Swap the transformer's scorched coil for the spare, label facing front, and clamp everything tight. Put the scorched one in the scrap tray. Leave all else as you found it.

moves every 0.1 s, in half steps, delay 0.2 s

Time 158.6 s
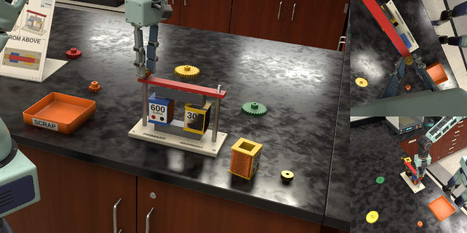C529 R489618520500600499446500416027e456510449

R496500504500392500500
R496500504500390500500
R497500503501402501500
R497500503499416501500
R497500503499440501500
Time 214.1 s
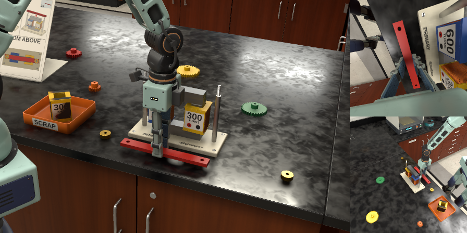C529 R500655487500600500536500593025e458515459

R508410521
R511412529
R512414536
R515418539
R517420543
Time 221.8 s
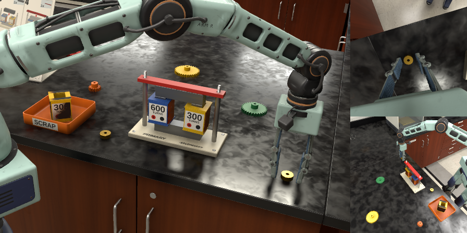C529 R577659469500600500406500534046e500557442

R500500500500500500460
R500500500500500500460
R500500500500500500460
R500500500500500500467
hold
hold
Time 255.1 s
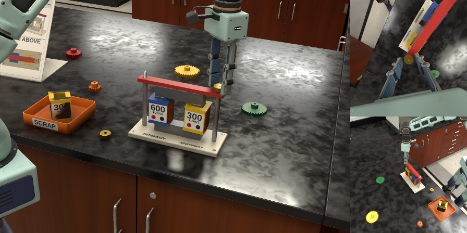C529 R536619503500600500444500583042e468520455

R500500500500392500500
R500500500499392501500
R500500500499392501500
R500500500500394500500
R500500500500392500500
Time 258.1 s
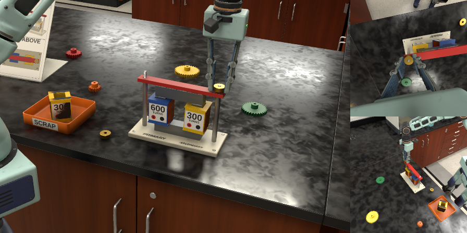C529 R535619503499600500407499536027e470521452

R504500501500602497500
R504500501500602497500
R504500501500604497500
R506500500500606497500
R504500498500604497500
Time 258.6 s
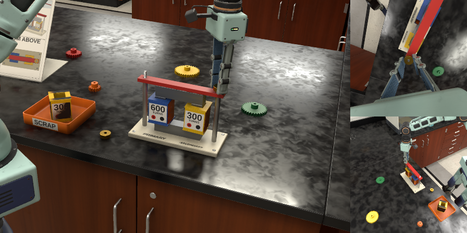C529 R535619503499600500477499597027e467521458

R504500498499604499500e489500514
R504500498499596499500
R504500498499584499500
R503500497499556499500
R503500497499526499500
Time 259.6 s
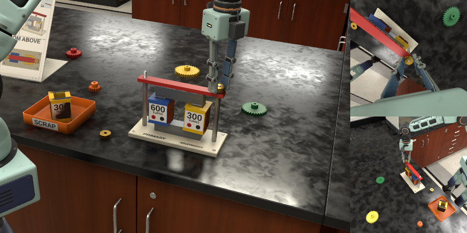C529 R535619504500600500583500556027e463521464

hold
hold
R501500499499506499518
hold
hold
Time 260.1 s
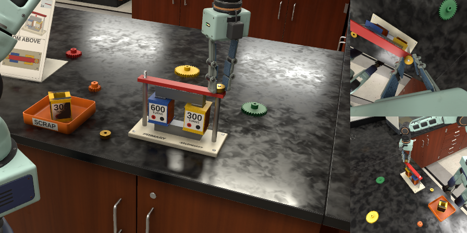C529 R535619503499600500590500544028e462521465

R500500500
hold
hold
R500496500
R500478500
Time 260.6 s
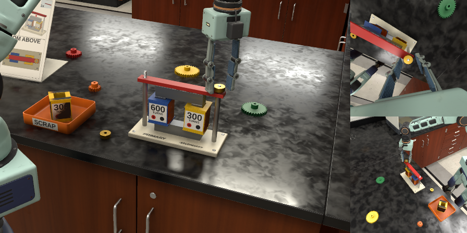C529 R536619503500600500591500542046e462521465

R496458502500498500500
R476458502500486500500
R452466501500472500500
R427478505501458501500
R408486507500446500500
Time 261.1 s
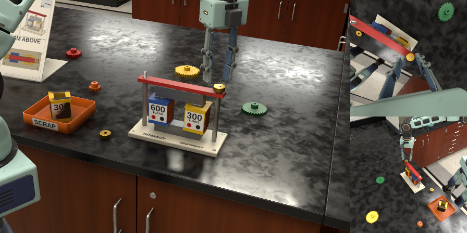C529 R532612503500600500588500548046e460519463

R400496507500438500500
R397502507499434501500
R401510506499432501500
R401516506499430501500
R401522506499428501500
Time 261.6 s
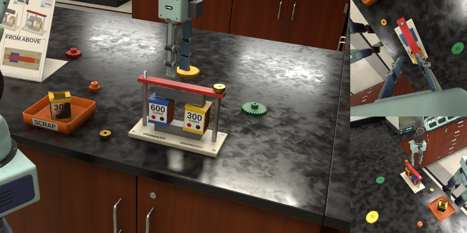C529 R506610505501600500549499587046e445507454

R403528507499426501500
R408538507499426501500
R412548505499428501500
R418560505500432503500
R427568505500434503500
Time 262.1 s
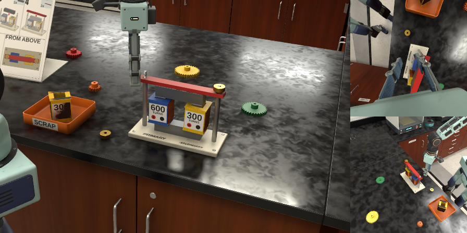C529 R480618506501600500481500598046e435502447

R444578505499438501500
R458586504499442501500
R475580501500454503500
R489566500501466501500
R496548499501482499500
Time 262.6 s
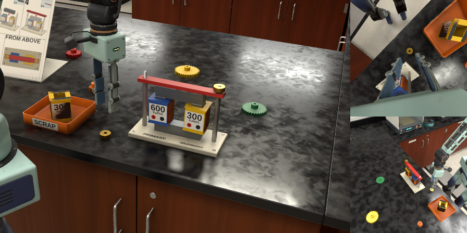C529 R464639507500600499429501571046e436504453

R499530501
R500514500
hold
hold
R500500500
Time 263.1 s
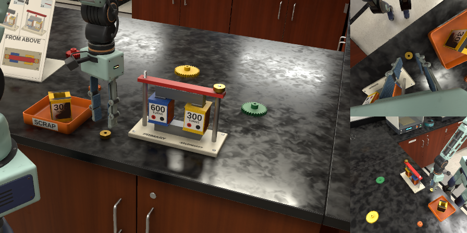C529 R463648507501600500422501562046e441508460

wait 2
R499512501
R499526501
R499536501
R500538500
R499532499
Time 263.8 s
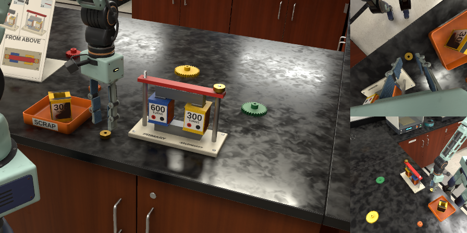C529 R463651507501600500422500562046e442509462

R499524499
R500512500
hold
hold
R500500500501500501460
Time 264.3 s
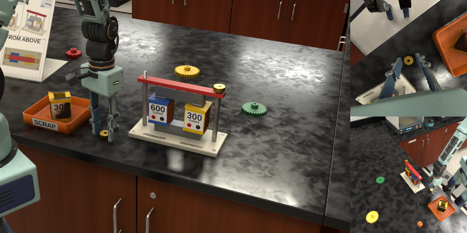C529 R463659507500600500422500562046e444513467

R500500500500500500460
R500500500500500500460
R499500501500500500462
hold
hold
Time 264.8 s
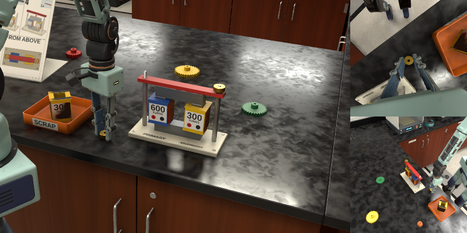C529 R463659507500600500422500562027e445513467

R500496500
R500484500
R500470500500494500500
R503452500500466500500
R504438501499434501500
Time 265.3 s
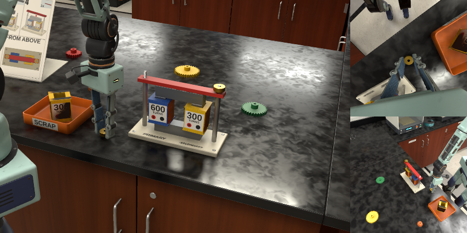C529 R463656507500600500421500562027e444512466

R507434504499416501500
R511436505500408500500
R513440507500406500500
R514444508499408501500
R519446509499406501500
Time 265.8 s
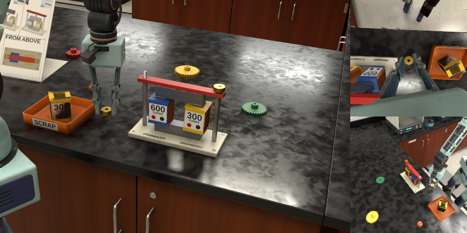C529 R465640508500600500400500497027e443506453

R520450511500408500500
R521452509500408500500
R524452512500406500500
R526454513500406500500
R530454515500406500500
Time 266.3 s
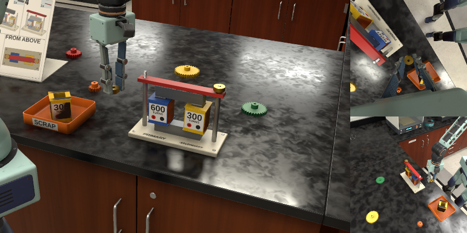C529 R470625511500600500439500420027e444504445

R534456516500406500500
R540458519500406500500
R543462521500412500500
R542472520501422499500
R534488516501438499500
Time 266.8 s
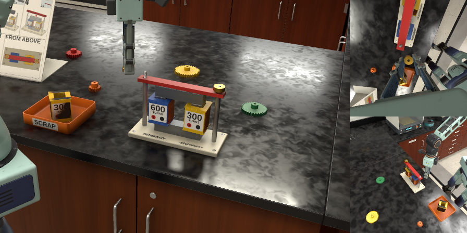C529 R479613515499600500524500403027e449505442

R523506511500458500500
R513508507500478500500
hold
hold
R497500500
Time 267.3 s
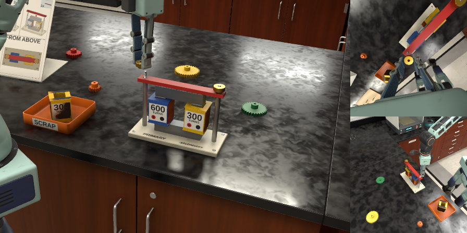C529 R486611519499600500562500421027e457508443

hold
hold
hold
R507504504500498500500
R513508510500494500500
R514510511
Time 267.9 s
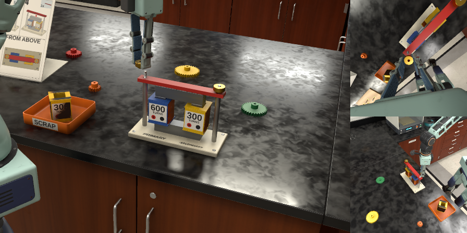C529 R486611519500600500561500421027e457508443

R510510507501498499500
R504512501501498499500
R503512500
R501510501
R500510500
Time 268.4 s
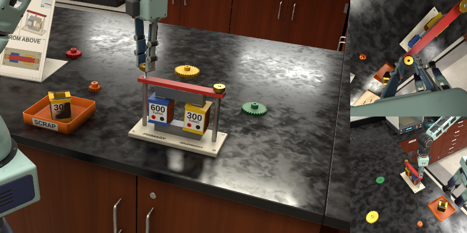C529 R489615521500600500564500423027e460510445

hold
hold
hold
R499508501
R499516501500506500500
R500514500500534500500
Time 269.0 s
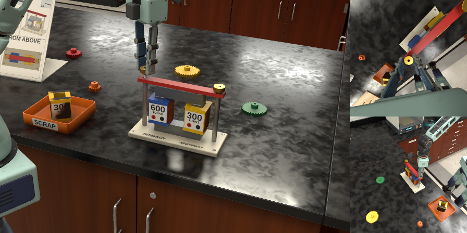C529 R489616521500600500564500423027e460511445

R499506501500566500500
R499506501500590500500
R499506501500602500500
R499506501500606500500
R499506501500608500500
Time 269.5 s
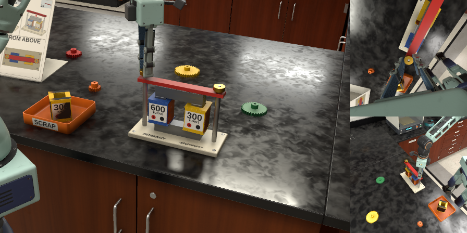C529 R489618521500600500525500403027e458510448

R499506501500610500500
R499506501500610500500
R499506504500610500500
R499506504501608501500
R500506503501606501500
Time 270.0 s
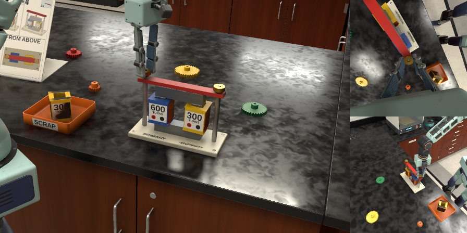C529 R489618520500600500431500428027e452509451

R500506503500608500500
R502506504500608500500
R502506504501610499500
R502506504501610499500
R502506504501608499500
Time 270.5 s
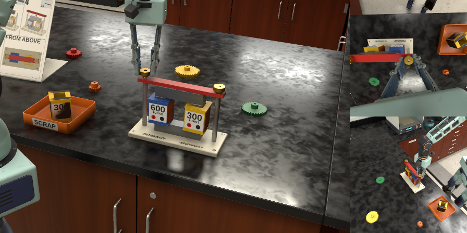C529 R488618520500600500402500521027e448508455

R503506503501608499500
R503506503501608499500
R503506503501608499500
R503506503501610499500
R504506501501608499500
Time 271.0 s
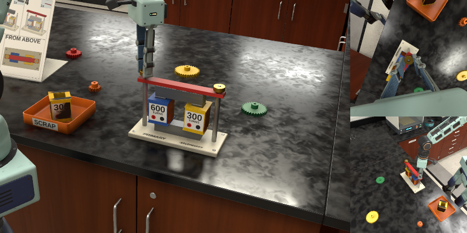C529 R488618521500600500467500594027e443508458

R504506501501608499500
R503506500501608499500
R503506500500610497500
R503504500500608497500
R503504500501606499500
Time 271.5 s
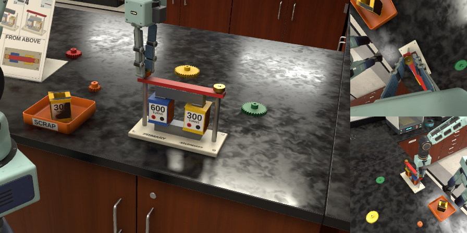C529 R488618521499600500564500577027e439508461

R501504499501594499500
R501504499500576497500
R501504499499544499500
hold
hold
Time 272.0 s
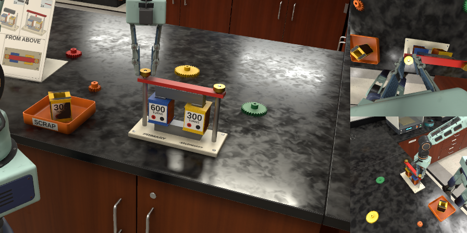C529 R488618521500600500600500498027e435509465

R501504499499502499515
hold
R500504500500500500500
hold
R499500499500494500500
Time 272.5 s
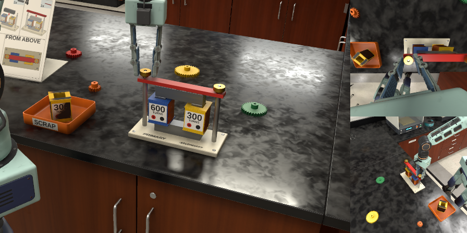C529 R489619521500600500600500491040e434509465

R500500500500466500500
R500500500500436500500
R501500499500412500500
R500500500500398500500
R500498500500394500500
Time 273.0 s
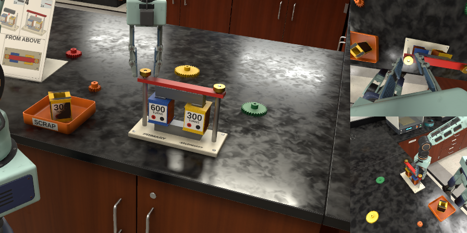C529 R489619521500600500599500516042e436509464

R500498500500392500500
R500500500500392500500
R500500500499392501500
R500500500499390501500
R500500500500394500500
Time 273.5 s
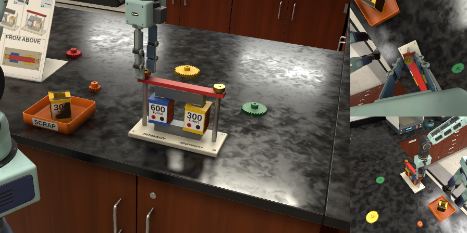C529 R489619521500600500540500592042e440508460

R500500500500392500500
R500500500500392500500
R501500501500394500500
R500500500500394500500
R500500500500394500500
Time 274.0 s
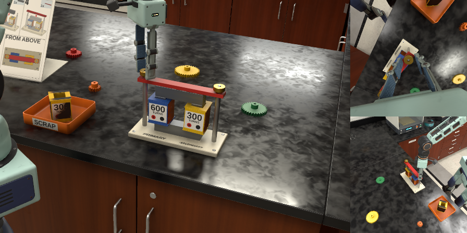C529 R489618521500600500442500581042e444508457

R500500500499394501500
R500500500497394500500
R500500500500392500500
R500500500500392500500
R500500500500392500500
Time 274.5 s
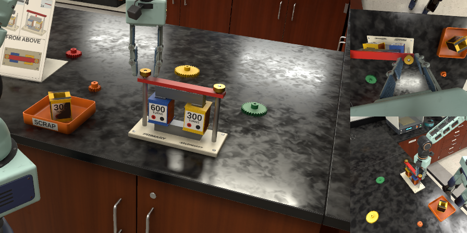C529 R489618521500600500400500493042e449508454

R499500501500394500500
R500500500500392500500
R501500499500392500500
R500500500500394500500
R500500500500392500500
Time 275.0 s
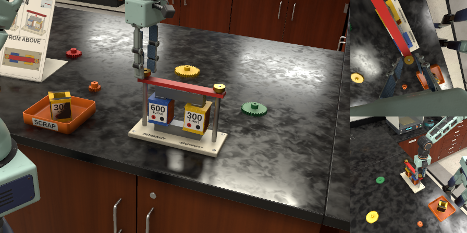C529 R489618521500600500455500411042e454509451

R500500500500394500500
R500500500500408500500
R500500500500426500500
R500500500500458500500
hold
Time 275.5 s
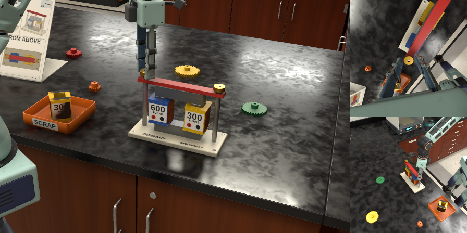C529 R489618521500600500549500413042e459511447

hold
R500500500500500500460
R500500500500500500460
R500500500500500500460
hold
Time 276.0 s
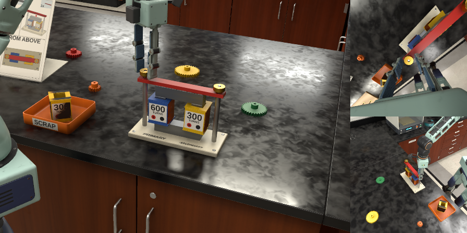C529 R489618521500600500564500423041e460511446

hold
hold
R500500500500506500500
R500500500500534500500
R500500500500566500500
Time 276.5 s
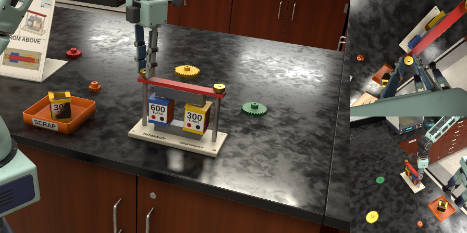C529 R489618521500600500564500423027e460511446

R500500500500588500500
R500500500500600500500
R500500500500606500500
R499500501500606500500
R499500501500608500500
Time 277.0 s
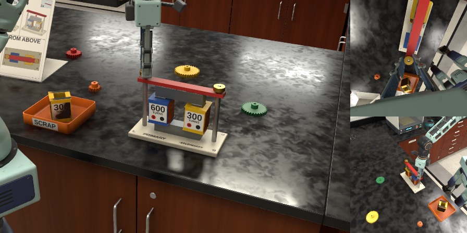C529 R489618521500600500505500400027e456510449

R499500501500606500500
R500500503500606500500
R500500503501606499500
R500500503501608499500
R500500503501610499500
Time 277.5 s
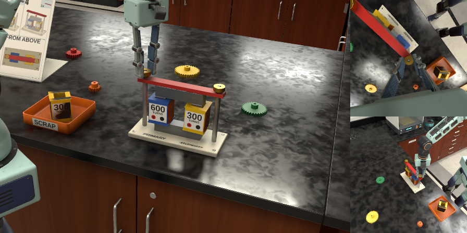C529 R489618520500600499418500443027e451509453

R500500503501606499500
R502500504501606499500
R503500503501608499500
R503500503501608499500
R503500503501608499500
